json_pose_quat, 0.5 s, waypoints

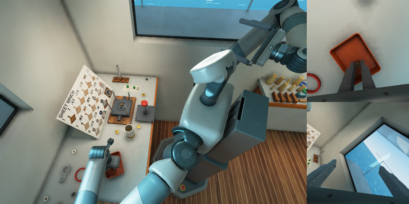R 54 -264 1406, 95 -29 -8, -17 -72 67, 128. L 380 374 860, 0 -1 -100, -93 -36 0, 16. Base. Camera 86 430 1783, 26 -50 -82, -89 -45 0
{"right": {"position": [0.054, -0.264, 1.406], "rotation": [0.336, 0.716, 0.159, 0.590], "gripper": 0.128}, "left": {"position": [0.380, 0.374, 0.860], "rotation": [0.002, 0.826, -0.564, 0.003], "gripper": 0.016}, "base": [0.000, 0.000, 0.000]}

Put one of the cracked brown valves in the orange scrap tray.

{"right": {"rotation": [0.331, 0.720, 0.154, 0.591]}, "left": {"position": [0.379, 0.376, 0.848], "rotation": [0.002, 0.822, -0.569, -0.001], "gripper": 0.026}, "base": [0.000, 0.001, 0.001]}
